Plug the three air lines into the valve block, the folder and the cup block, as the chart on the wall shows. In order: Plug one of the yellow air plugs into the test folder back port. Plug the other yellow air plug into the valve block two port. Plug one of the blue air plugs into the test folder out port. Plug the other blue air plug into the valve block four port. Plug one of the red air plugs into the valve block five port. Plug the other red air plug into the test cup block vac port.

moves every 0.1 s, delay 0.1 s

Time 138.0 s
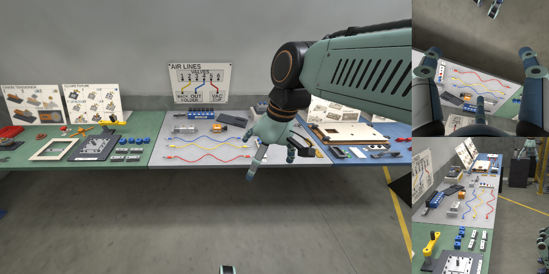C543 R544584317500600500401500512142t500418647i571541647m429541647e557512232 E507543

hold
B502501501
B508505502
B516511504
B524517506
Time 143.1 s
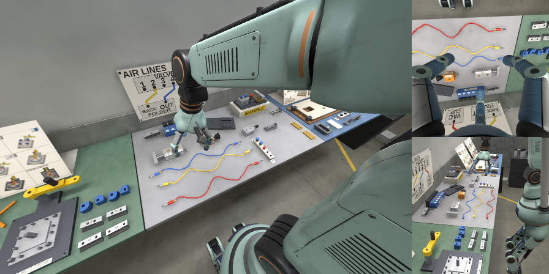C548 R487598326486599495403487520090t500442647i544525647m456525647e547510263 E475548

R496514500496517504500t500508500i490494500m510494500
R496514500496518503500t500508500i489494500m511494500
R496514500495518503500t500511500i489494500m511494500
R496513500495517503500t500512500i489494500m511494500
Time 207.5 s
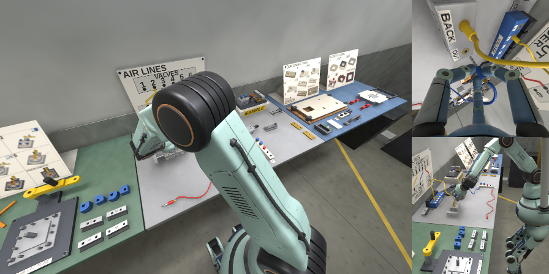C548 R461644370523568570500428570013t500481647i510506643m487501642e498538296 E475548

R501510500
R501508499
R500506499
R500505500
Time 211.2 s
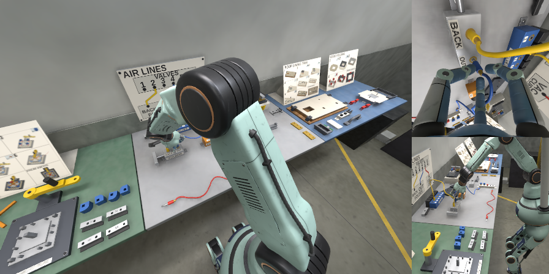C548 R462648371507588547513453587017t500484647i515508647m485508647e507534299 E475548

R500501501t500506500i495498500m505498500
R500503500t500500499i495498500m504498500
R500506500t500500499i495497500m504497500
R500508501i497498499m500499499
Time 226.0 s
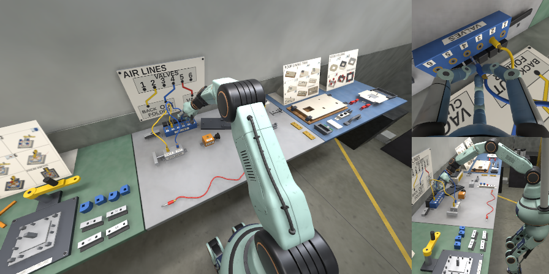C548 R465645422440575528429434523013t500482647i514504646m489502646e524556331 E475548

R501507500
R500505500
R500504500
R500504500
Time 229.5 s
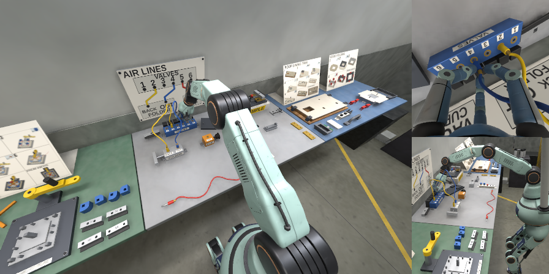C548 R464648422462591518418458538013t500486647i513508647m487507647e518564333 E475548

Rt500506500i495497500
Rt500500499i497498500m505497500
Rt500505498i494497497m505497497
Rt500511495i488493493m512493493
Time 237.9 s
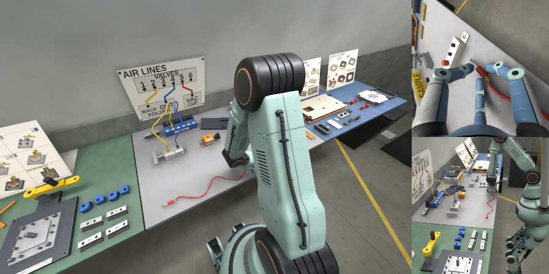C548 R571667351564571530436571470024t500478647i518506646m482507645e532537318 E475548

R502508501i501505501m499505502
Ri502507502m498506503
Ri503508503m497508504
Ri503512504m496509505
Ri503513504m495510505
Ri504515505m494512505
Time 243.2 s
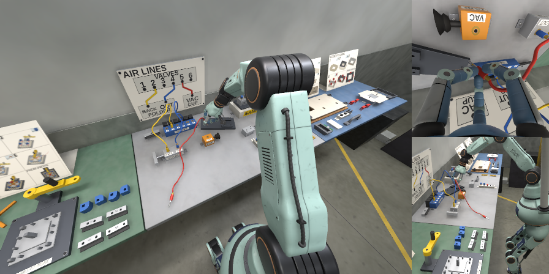C548 R501638404456589513410456498009t500487644i514504646m490502641e537537319 E475548

R466504526494504518500
R466506527494504518500
R467508526494503516500
R469510523494502514500
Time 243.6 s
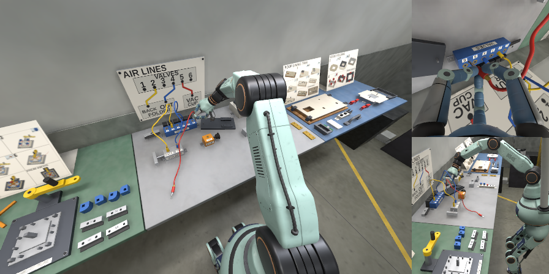C548 R483639418434574509426433509009t500487644i514504646m490502641e535556334 E475548

R472511520495502513500
R477511516496502509500
R483510512498501505500
R491507506
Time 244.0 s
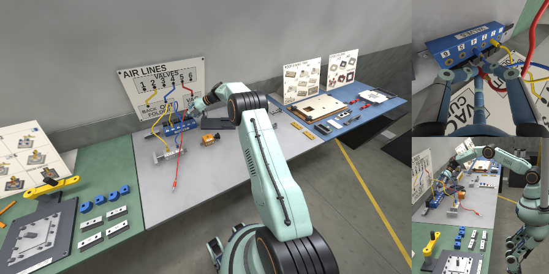C548 R473642425425566507436425514009t500487644i514503646m490502641e533571340 E475548

hold
R499501500499501501500
hold
hold
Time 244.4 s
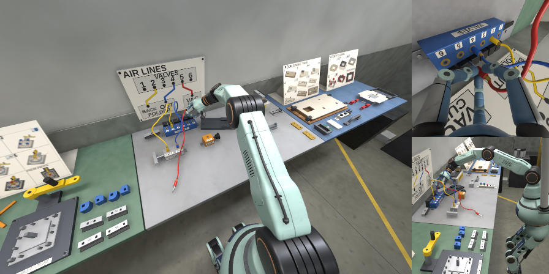C548 R472643426424565507437424515009t500487644i514503646m490502641e533572341 E475548

hold
hold
R502501500496499495500
R503501500492499490500
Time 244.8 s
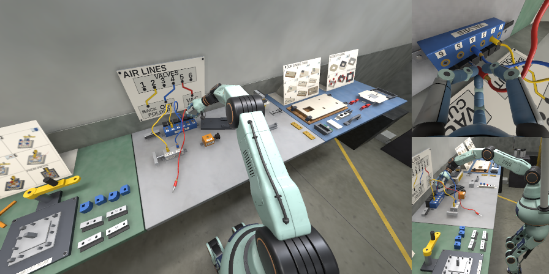C548 R472643426426567505434426516009t500487644i514503646m490502641e532573342 E475548

R502501500494500492500
R501501500
hold
hold
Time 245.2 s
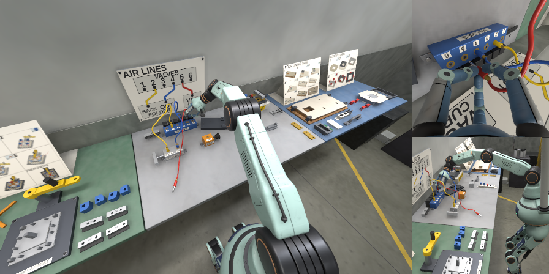C548 R473644426431572501429432520009t500487644i514503646m490502641e531576342 E475548

hold
R500504500
R500508500
R500508500
R500507500
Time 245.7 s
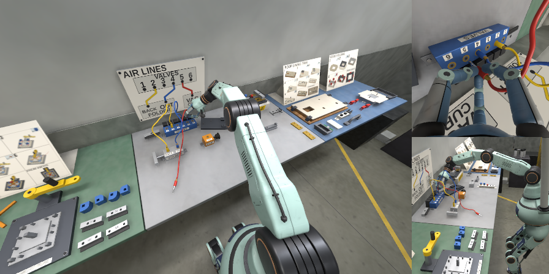C548 R473646426431572501430432520009t500487644i514503646m490502641e531577343 E475548

R500506500
R500505500
R500504500
R500504500
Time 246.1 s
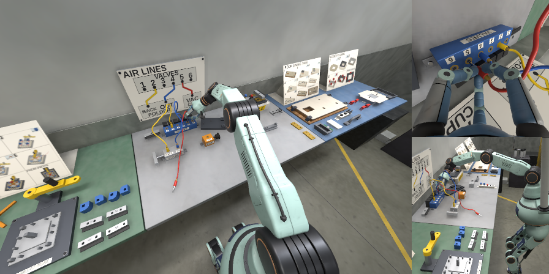C548 R473648426431572501430432520009t500487644i514503646m490502641e531579343 E475548

hold
hold
hold
hold
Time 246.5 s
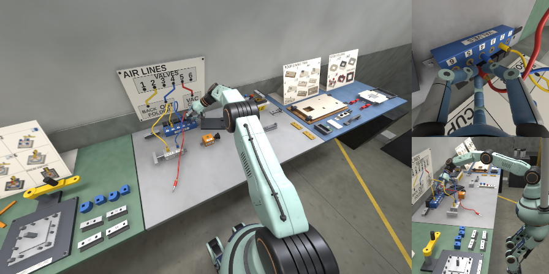C548 R473649426431572501430432520009t500487644i514503646m490502641e531579343 E475548

R500502500
R501504500500500501500
R501505500t500495503
R501506500t500491505
R500507500t500487506
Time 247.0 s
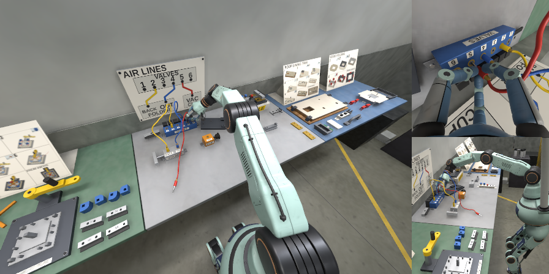C548 R473651426430571501430431520010t500486645i514503646m490502641e531580343 E475548

R500508499t500492504
Rt500501500
R500505500499500500500t500506498
hold
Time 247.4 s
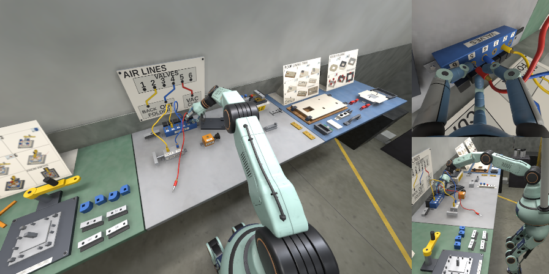C548 R473652426430571501431431520015t500478649i514504646m490503642e531581344 E475548

hold
R499503500501499495500t500501499i487496494m511497494
R498502500503498491500t500499500i495498498m504499498
R498497500503498490500t500497501i501500500m499501500
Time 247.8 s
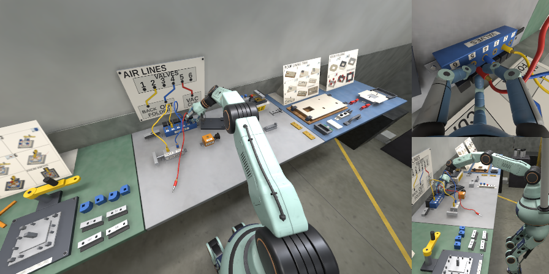C548 R473652426433574501428433518013t500482647i514505646m490503641e530580343 E475548

R498492500503497490500i501501500m499501500
R498489500503497490500
R498490500503498490500t500499500m500501500
R498492500503498490500
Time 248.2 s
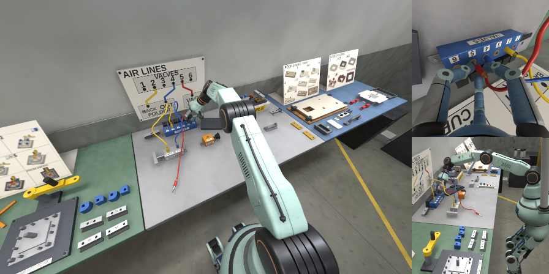C548 R472649426444583502418444512017t500479648i516505646m489503642e527577341 E475548

R498494500503497490500i500501500m500501501
R499496500502498494500t500501499i501502500m498503503
Ri501503501m496505504
Rt500502499
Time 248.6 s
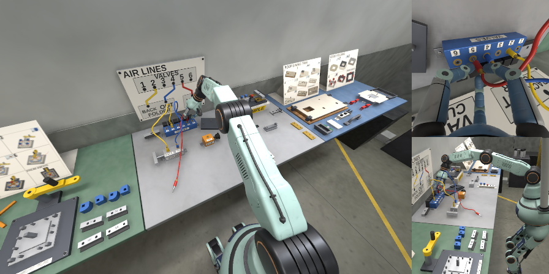C548 R472647426453588504412453508018t500479648i516506646m488505644e524577341 E475548

Ri500503501m497503502
R499500500t500507499i495499500m502500501
R499501500m503499501
R499501499t500506500i495497500
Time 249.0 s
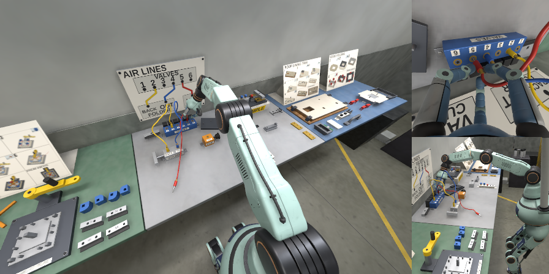C548 R472647426453588504412453508019t500482647i516509647m485508646e524577341 E475548

R499501499t500505500i495497500m504498500
R499501500t500500499i495497500m504497500
R499504500t500499500i499500500m504497500
R500507500i500500499m505497500
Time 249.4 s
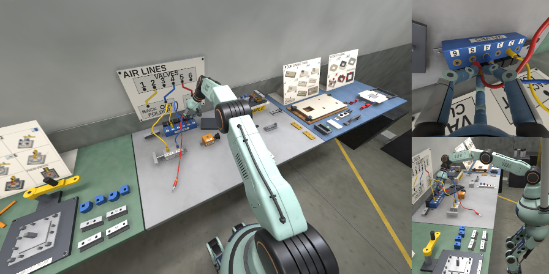C548 R472647426453588504412453508009t500487647i511506648m489506647e524577341 E475548

R500509500t500501500i496498498m502499499
R500510500t500506497i490494495m508496495
R500510500t500511495i484491492m512493492
R500511500t500506498i490494496m507495496
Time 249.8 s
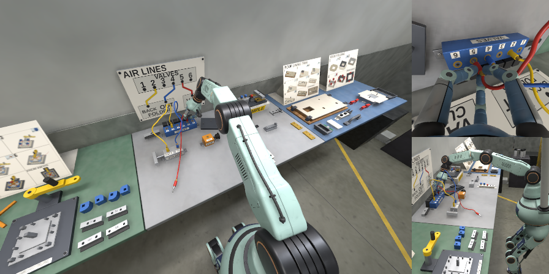C548 R472649426453588504412453508008t500487646i510507647m491506647e524578341 E475548

R499513500t500505498
R499515500i491493495
R499517500
R499514500
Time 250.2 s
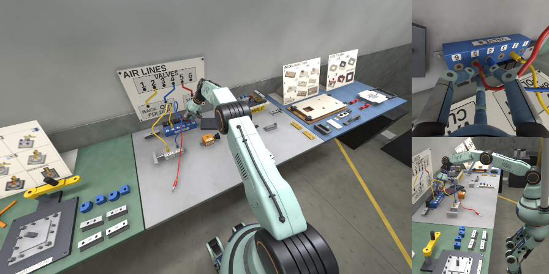C548 R472652426453588504412452508007t500488646i510507647m491506647e524579342 E475548

R499511500
hold
hold
R498502500
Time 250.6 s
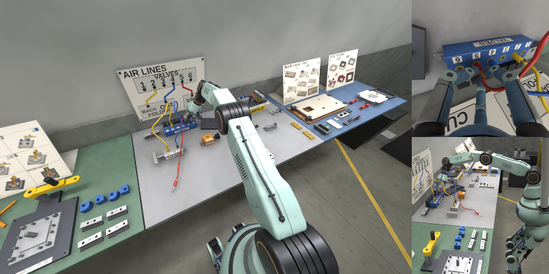C548 R472652426452588505413452508008t500489646i510508647m491507647e524579342 E475548

R498496500
R499495500
hold
Rt500507497i489494495m509495495
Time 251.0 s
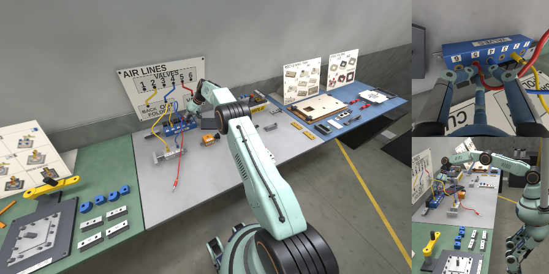C548 R472651426453588504412453508007t500486647i510505647m490504647e524579341 E475548

Rt500508496i488494494m511495494
Rt500510495i487493492m512494493
Rt500511495i486493492m513494493
R500497500i485492491m514493492
R500495500t500512494i484492490m515493491
Rt500513493i482491489m516493490
Rt500515492i481491488m517492489
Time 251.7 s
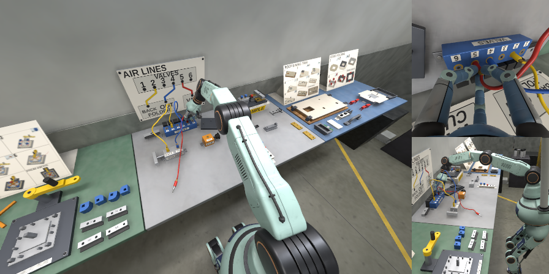C548 R472651426453588504412453508006t500486647i510504647m491503647e524579341 E475548

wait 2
R501498500t500513493i483492489m516493490
R501499500t500506496i491497494m508498494
Rt500497499i503504498m496504499
R501498499t500492500i509507500m491507500
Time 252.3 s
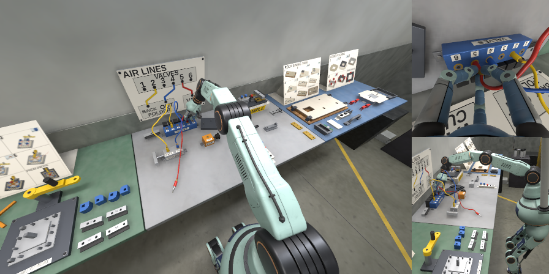C548 R472651426453588504412453508006t500486647i510504647m491503647e524579341 E475548

R501497499t500492500i510507500m490508501
R502497499i510507501m491506501
R506492499t500498500i507505500m496503500
R510483499m499501500
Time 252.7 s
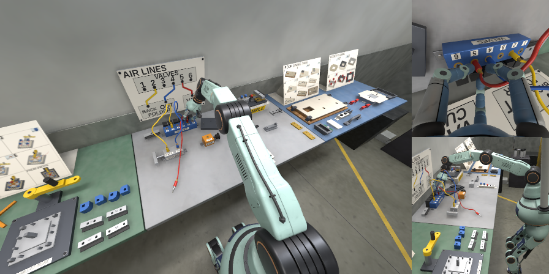C548 R472649426453588504412453508028t500478646i520511646m481511647e525577341 E475548

R515473498499501500500m501500500
R518468496497503499500
R519472489492507498500i498499500
R519480481488510498500i497498500
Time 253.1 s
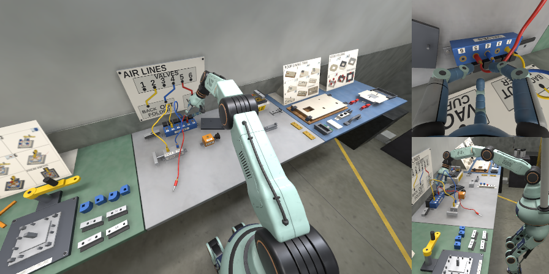C548 R478639425453588504412453511031t500478647i522513646m481511647e527570339 E475548

R516490475486511498500
R514497471486512497500i498498500
R512502469486513496500
R511503470486512496500
